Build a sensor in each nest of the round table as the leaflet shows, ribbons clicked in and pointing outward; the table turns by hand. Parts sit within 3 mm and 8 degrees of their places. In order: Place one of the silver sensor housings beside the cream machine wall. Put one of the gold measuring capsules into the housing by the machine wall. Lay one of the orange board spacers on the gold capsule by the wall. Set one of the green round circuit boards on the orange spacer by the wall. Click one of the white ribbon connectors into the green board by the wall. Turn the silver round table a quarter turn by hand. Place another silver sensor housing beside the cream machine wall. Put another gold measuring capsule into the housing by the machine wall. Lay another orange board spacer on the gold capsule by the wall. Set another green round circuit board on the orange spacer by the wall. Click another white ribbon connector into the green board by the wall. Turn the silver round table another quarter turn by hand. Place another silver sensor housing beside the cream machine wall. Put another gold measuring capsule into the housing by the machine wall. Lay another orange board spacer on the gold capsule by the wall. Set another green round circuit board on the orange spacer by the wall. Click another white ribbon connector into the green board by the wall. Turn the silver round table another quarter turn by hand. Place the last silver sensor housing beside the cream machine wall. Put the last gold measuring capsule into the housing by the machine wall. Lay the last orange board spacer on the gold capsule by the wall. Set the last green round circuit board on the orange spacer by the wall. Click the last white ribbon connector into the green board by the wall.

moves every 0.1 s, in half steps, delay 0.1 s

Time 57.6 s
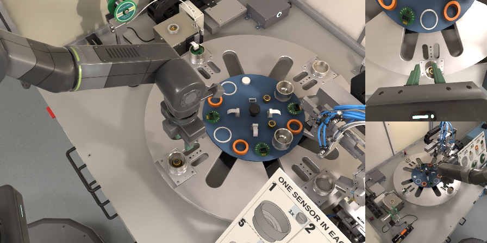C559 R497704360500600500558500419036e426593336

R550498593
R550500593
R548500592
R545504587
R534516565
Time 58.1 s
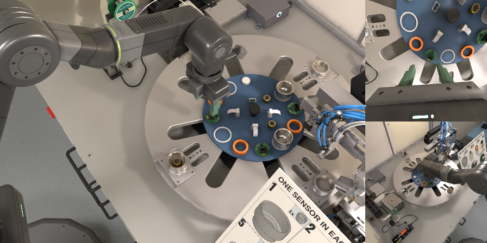C559 R511704386500600500558500419054e435610350

R521526538
R508518515
hold
hold
hold
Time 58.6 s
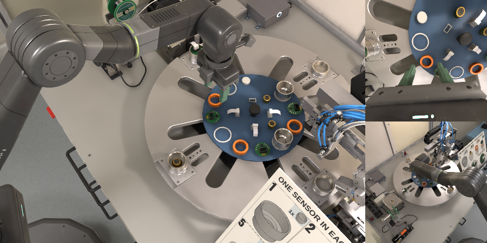C559 R515708394500600500558500419054e438616354

R500514497
R500530497
R500534497
R500528497
R498518499
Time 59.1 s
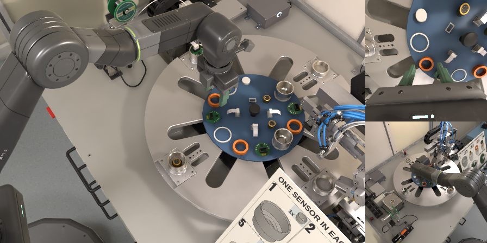C559 R515713394500600500558500419054e439618355

R498510499
hold
hold
R498498499500500500460
R498498499500500500460
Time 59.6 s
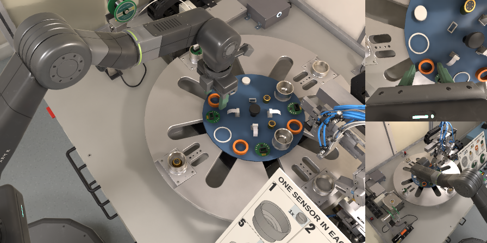C559 R515716394500600500558500419054e440620355

R500498497500500500460
R500498497500500500460
R498496499500500500490
R497476497500500500490
R495456493501500498490
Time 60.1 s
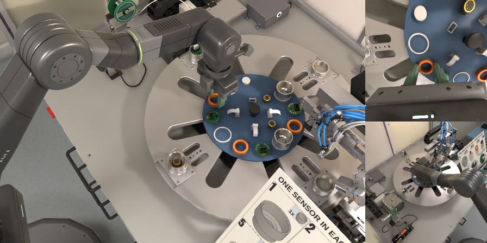C559 R515716394500600500558500419039e439619355

R488440477
R476440454
R464458431
R454484415
R449496408
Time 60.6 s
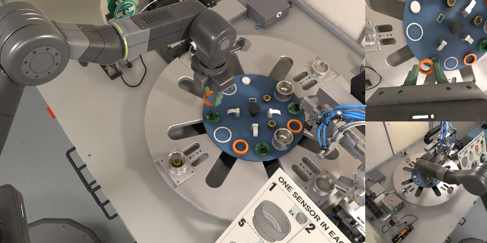C559 R510703385501600501558500419039e433607348

R450498407
R449498408
R450498409
R451500412
R456502419
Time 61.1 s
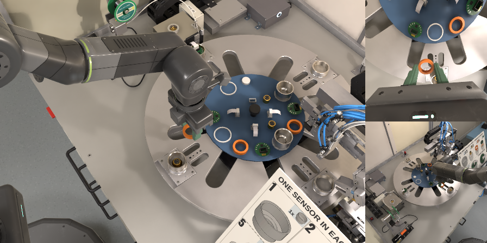C559 R495703357501600501558500419039e423589331

R467512439
R478518461
R490514481
hold
hold
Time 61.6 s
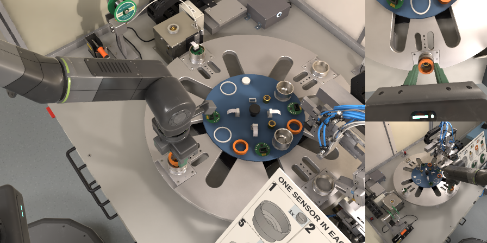C559 R489706345500600500558500419039e421587327

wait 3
R497500500
R497504500
R497506500
R498508499
R498510499
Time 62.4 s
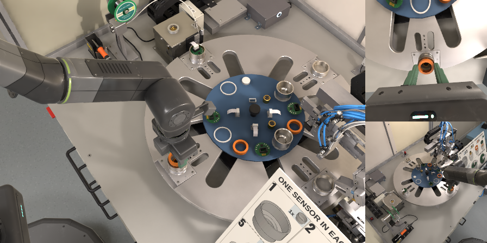C559 R489707346500600500558500419039e421587327

R498508499
R498506499
R498502499500498500513
hold
hold
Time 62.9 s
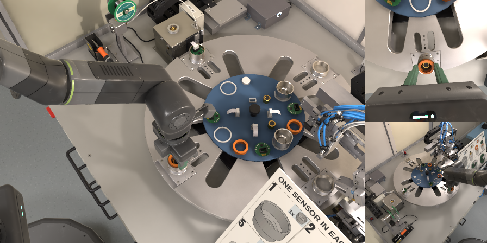C559 R489710346500600500559500419039e423588328

hold
hold
hold
R505480509500504500500
R515462526500508500481
R532468550500518500500
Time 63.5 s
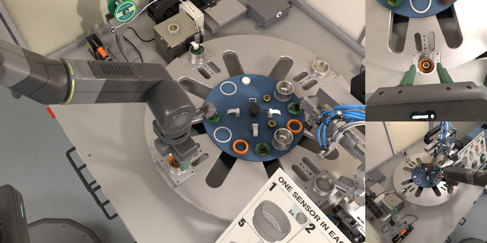C559 R490708347500600500558500418052e422588328

R548486571500530500500
R555496584500536500500
R556498586500538500500
R555500584500536500500
R551504579501534498500
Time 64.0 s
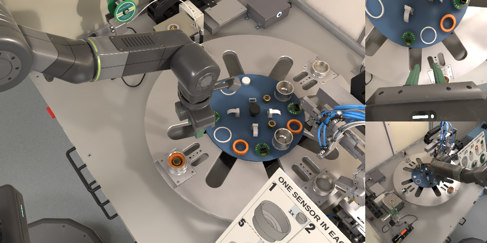C559 R502704366500600499533500406033e429597338

R540516559501530498500
R523524535501522498500
R508518515501512498500
hold
hold
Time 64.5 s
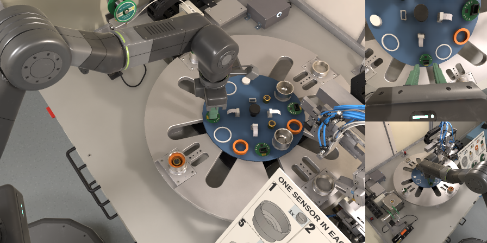C559 R512708380500600499510499400033e436608346

hold
R501510498
R501524498
R500526500
R498520499
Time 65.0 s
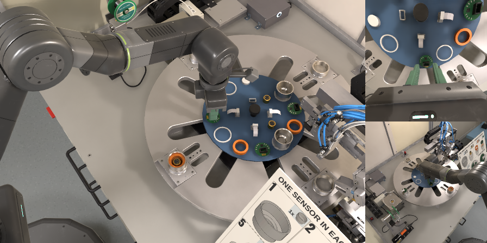C559 R512712380500600500510500400033e437610347

R497514497
R497508497
R498502499
hold
hold
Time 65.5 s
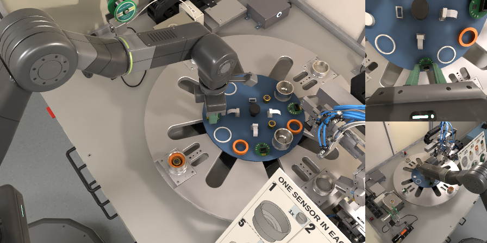C559 R512714380500600500510500400033e437611348

R498498499500498500468
hold
hold
hold
hold
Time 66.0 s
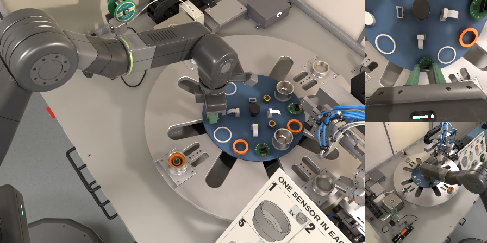C559 R512714380500600500511500401018e437611348

hold
R500496497
R498478496
R495460493500496500500
R484450476500486500500
R467450455500476500500
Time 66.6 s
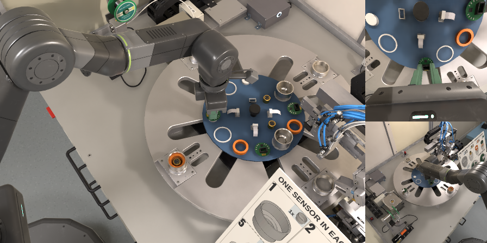C559 R512710380500600500512500401018e436608346

R454466433500470500500
R446486421500468500500
R444498417500468500500
R444498417499470502500
R446500421499472502500
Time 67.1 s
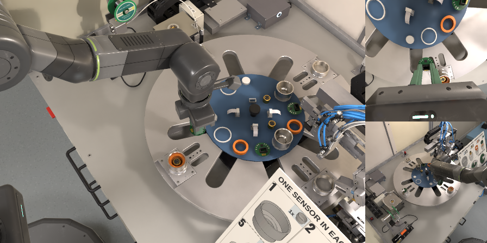C559 R500703362501600500539500408018e426594335

R451504428500472500500
R464512447500478500500
R477518468499486502500
R489514485
hold
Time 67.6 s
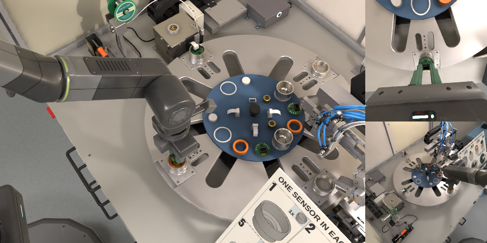C559 R488706345500600500559500419018e421587327

R497498497
hold
hold
R497502500
R497504500
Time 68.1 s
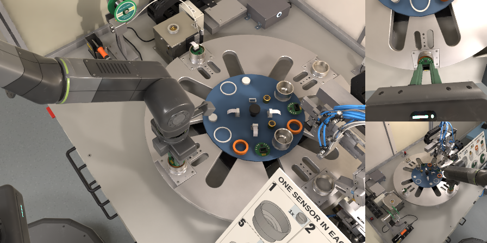C559 R488706345500600500559500419018e421587327

R497506500
R498508499
R498508499
R498508499
hold
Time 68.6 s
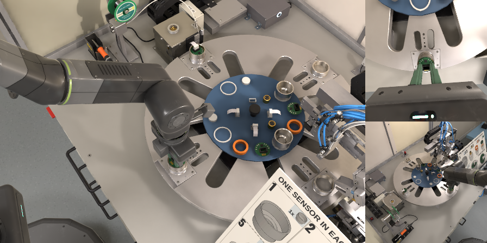C559 R488709345500600500558500419018e422588328

R500502500501500498512
hold
hold
hold
hold
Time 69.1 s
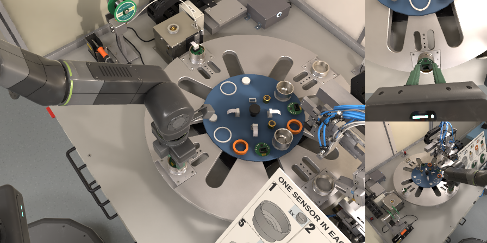C559 R488710345500600500558500419030e422588328

hold
R505480504
R513464513500504500497
R533468532500514500500
R554482550500524500500
R567494561500530500500
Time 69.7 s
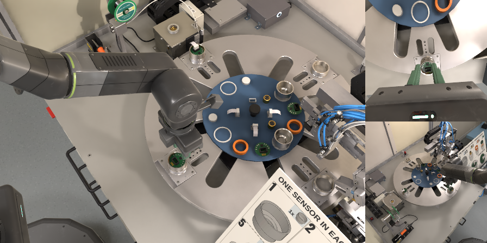C559 R496704352500600500550500413027e424590330

R568498565500532500500
R567498563500532500500
R568498562501530498500
R568498562501530498500
R567500563501530498500
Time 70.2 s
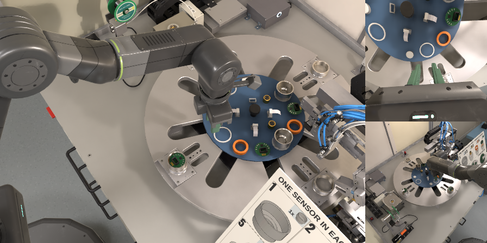C559 R513703368500600500525500403027e434602339

R565502562501530498500
R561506555500528500500
R543516539500524500500
R525524520501518498500
R509514508
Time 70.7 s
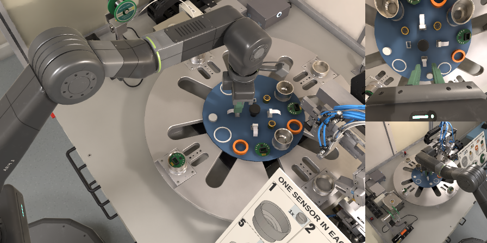C559 R529707383500600499498499400027e446623349

R502504501
hold
hold
R498512499
R498526499500502500500
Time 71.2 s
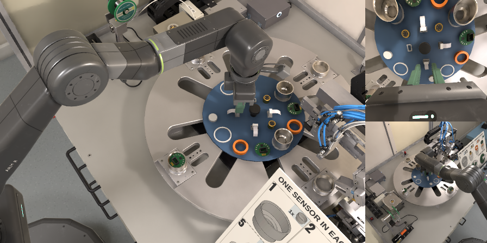C559 R530709383500600500497500400027e447624349

R498530499
R498524499
R498516499
R498510499
hold
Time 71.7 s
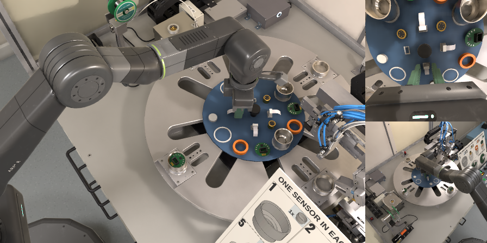C559 R530715384500600500496500400027e448627350

hold
R498498499500500500473
hold
hold
hold
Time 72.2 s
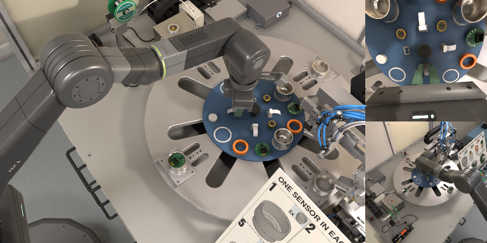C559 R530715384500600500496500400013e448627350

R500494497
R498476496501498498500
R494454495501494498500
R478438482500484500500
R461434465500474500500
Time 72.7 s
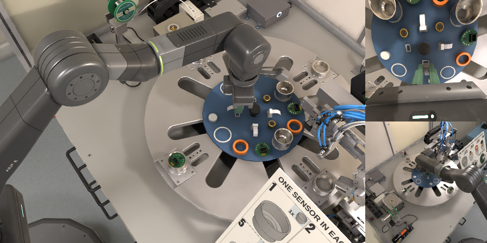C559 R529709383500600500500500400013e447624349

R442456444500470500500
R427482431499470502500
R422496428499470502500
R419498428500468500500
R419498428500468500500
